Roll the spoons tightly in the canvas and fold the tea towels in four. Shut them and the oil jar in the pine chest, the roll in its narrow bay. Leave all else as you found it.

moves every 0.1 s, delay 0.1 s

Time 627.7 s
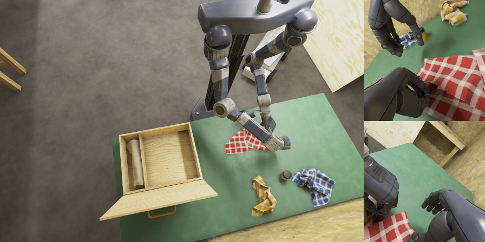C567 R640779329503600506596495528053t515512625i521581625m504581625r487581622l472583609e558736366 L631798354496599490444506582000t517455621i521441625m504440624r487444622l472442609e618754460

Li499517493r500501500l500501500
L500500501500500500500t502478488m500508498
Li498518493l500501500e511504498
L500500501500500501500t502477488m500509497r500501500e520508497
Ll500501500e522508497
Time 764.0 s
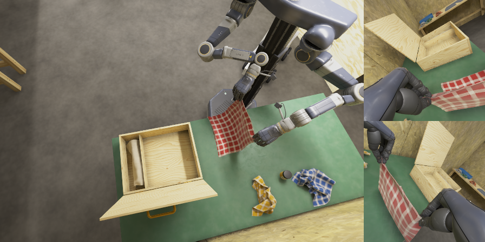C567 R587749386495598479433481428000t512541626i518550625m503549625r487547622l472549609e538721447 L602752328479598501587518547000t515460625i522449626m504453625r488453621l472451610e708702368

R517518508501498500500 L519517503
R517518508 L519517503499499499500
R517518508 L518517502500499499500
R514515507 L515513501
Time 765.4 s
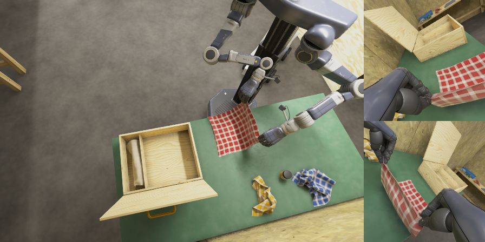C567 R598760389496598480434482427000t512541626i518550625m503549625r487547622l472549609e544725445 L612763331480598502586517548000t515460625i522449626m504453625r488453621l472451610e714707377

R501502500 L501499499
hold
hold
hold
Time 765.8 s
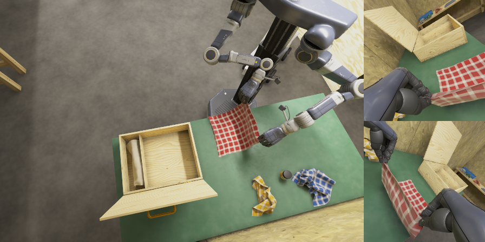C567 R598760388496598480434483427000t512541626i518550625m503549625r487547622l472549609e545725445 L613763331480598501586517548000t515460625i522449626m504453625r488453621l472451610e714707378

hold
B497502500
B487508500
B476515500
B472517500
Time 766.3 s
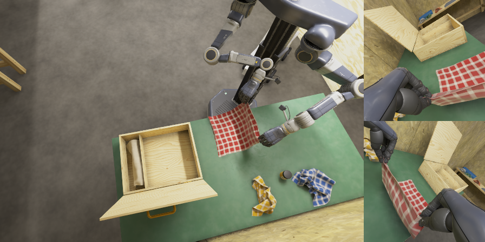C567 R599761389496598480434483427000t512541626i518550625m503549625r487547622l472549609e547725445 L614763331480598501586517548000t515460625i522449626m504453625r488453621l472451610e717707378

B479513501
B491506501
hold
R488502499
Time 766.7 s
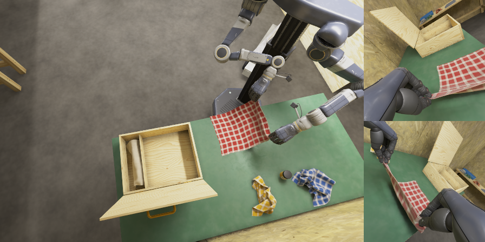C567 R613760392495598480435482426000t512541626i518550625m503549625r487547622l472549609e557725447 L628762334479598501586518548000t515460625i522449626m504453625r488453621l472451610e727707380

hold
hold
hold
hold
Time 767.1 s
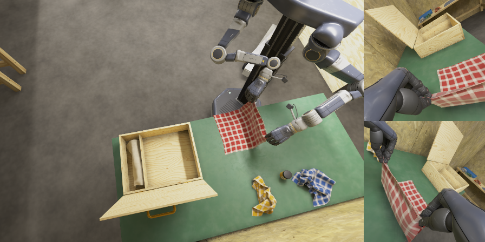C567 R609761390496598480434483427000t512541626i518550625m503549625r487547622l472549609e557725447 L624763333480598501586517548000t515460625i522449626m504453625r488453621l472451610e726707380

hold
hold
hold
R500499502 L500499502
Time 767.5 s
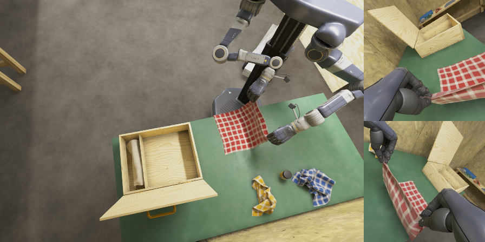C567 R610760391496598480435482426000t512541626i518550625m503549625r487547622l472549609e557725447 L625763333480598501586517548000t515460625i522449626m504453625r488453621l472451610e726707380

R502499502
hold
hold
L499499500
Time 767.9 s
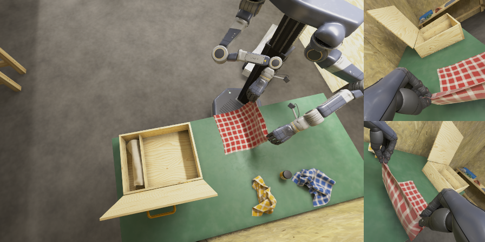C567 R610760391496598480435483426000t512541626i518550625m503549625r487547622l472549609e557725447 L625763334480598501586517548000t515460625i522449626m504453625r488453621l472451610e727707381

hold
hold
hold
R496500501500500499500 L496500499500500499500
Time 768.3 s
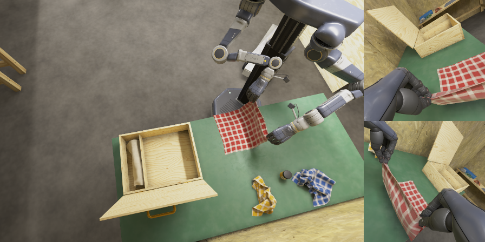C567 R610760391496598480435483426000t512541626i518550625m503549625r487547622l472549609e557725447 L625763334480598501586517548000t515460625i522449626m504453625r488453621l472451610e727707380

R491502500501501498500 L490501498501501498500
R485504498503502497500 L483503497502501497500
R481505497504502497500 L479505497502501496500
R480505497504502496500 L477505497502501495500
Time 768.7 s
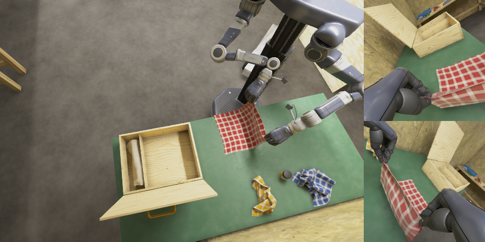C567 R607761390498598482433486427000t512541626i518550625m503549625r487547622l472549609e554726449 L621764333483598503587514547000t515460625i522449626m504453625r488453621l472451610e723707376

R480505497504502496500 L477505497502501495500
R480505497504502496500e488498511 L478505497502501495500
R479505497504502495500e488498511 L479505497502502495500
R479506496505503495500e489499511 L479505497502502494500
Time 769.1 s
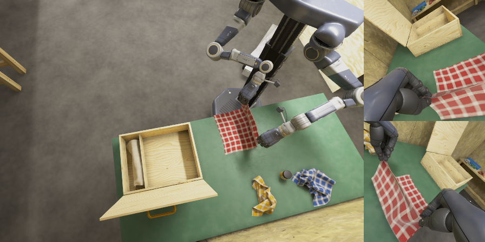C567 R597764388504599489430495429000t512542626i518550625m503549625r487547622l472549609e548726456 L611767331492599507589504546000t515460625i522449626m504453625r488453621l472451610e710705363

R478507496505503495500 L479506497503502493500
R479507496505503495500 L480506497503502493500
R479508496505503494500 L480507497503501494500e468495483
R480509497505503494500 L481508497503501494500
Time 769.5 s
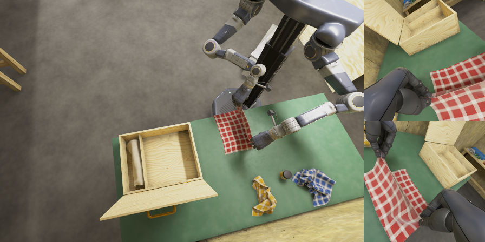C567 R589767386511599496427505432000t512542626i518550625m503549625r487547622l472549609e546726459 L603770329501599512590494543000t515459625i522449626m504453625r488453621l472451610e700704357

R481510497504503495500 L482509498503501494500
R481512497504503495500 L483510497502501494500
R481513497505503494500 L483511497502501493500
R482514497505503495500e497499504 L483512498502501493500
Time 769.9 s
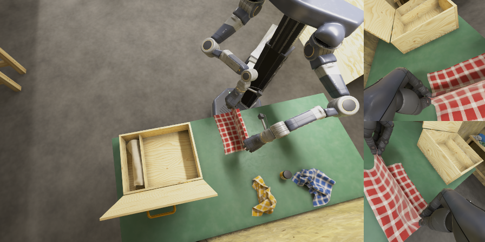C567 R581772384519598502425516436000t512542625i518551625m503549626r487547622l472549609e544727463 L595774327510598516590484541000t515459624i522449626m504453625r488453621l472451610e687703352

R483514497504503495500e498499503 L484513498503500494500
R483515498503504496500e499501503 L485513498502500495500
R484516498503504496500 L486514498501500496500
R485516498503503496500 L487515498502500496500
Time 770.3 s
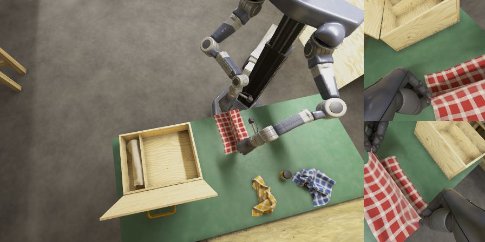C567 R574779382527596508423526441000t512542625i517551625m503549626r487547622l472549609e543728464 L588780326519596520588474540000t515459624i522449626m504453625r488453621l472451610e674704350

R486516498502503496500 L487515498502500496500
R486517498502503497500 L487515498501500496500
R486518499502503498500 L487515499501500497500
R488518499501504499500 L488515499
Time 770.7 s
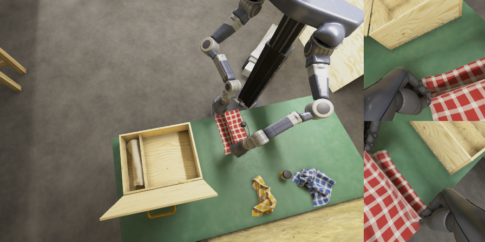C567 R567787380534594510422534447000t512542625i517551625m503549626r487547622l472549609e544730465 L582788324526594524586466539000t515459624i522448626m504453625r488453621l472451610e659709351

R489517499500504500500 L489515499
R491514500500503500500 L492512500499500500500
R493510500499502500500 L495508500
L497504501
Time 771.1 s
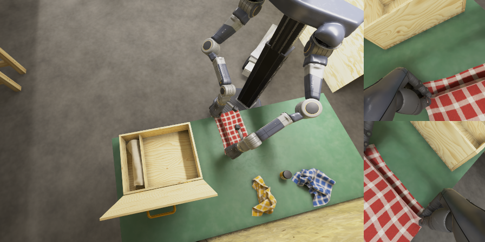C567 R562794380535593510420535451000t512542625i517551625m503549626r487547622l472549609e545731465 L578794323527593524585466539000t515459624i522448626m504453625r488453621l472451610e653711353

hold
hold
hold
R500500501
L501499501
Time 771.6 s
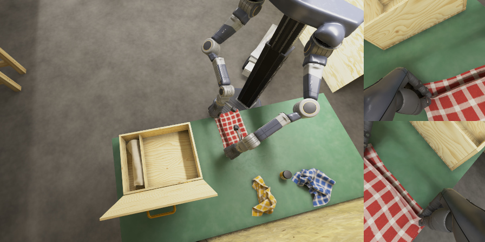C567 R561795379535593508420534451000t512542625i517551625m503549626r487547622l472549609e546732466 L577795323527593523586466539000t515459624i522448626m504453625r488453621l472451610e652712354

L501498500
hold
hold
hold
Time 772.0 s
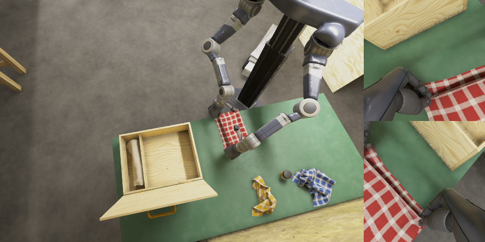C567 R561795379535593508420534451000t512542625i517551625m503549626r487547622l472549609e546732466 L577795323527593523586466539000t515459624i522448626m504453625r488453621l472451610e652712354

R500499501499501505500e499497497 L500500501497501504500e505499498
R499500500497501509500 L498501501495501508500
R500501499497500511500 L498501502494500510500
R500501499496500511500 L498501502493500510500
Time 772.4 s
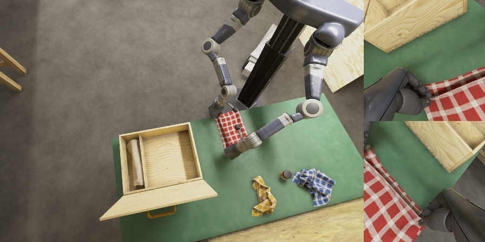C567 R561796379525597505416524450000t512542626i517551625m503549626r487547622l472549609e546731465 L576796323518597517589477540000t515459624i522449626m504453625r488453621l472451610e658713353

R501501500495501511500 L500501502494501510500
R501502502495501511500 L501502502495501510500
R502502502494500510500 L502502502495500510500
R502501502494500509500e501502500 L502502503496500510500
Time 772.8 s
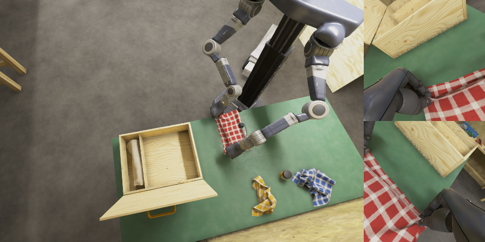C567 R560796378509600497414506450000t512542626i517550625m503548626r487547622l472549609e547733465 L576796322503600509591494541000t515459624i522449626m504453625r488453621l472451610e667716354

R501500502497500506500 L502501503497500506500
R500500501499500502500 L501500502499500502500
hold
hold
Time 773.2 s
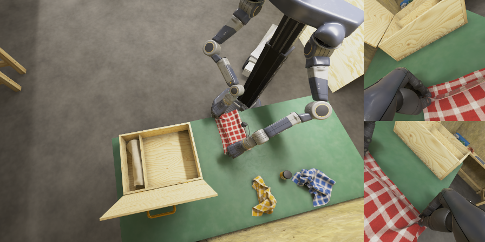C567 R561797378504600494414500450000t512541626i517550625m503548626r487547622l472549609e547733465 L576797323497600507591500541000t515459624i522449626m504453625r488453621l472451610e670718354

hold
hold
hold
hold
R500500501
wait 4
R500500501
R500501501
hold
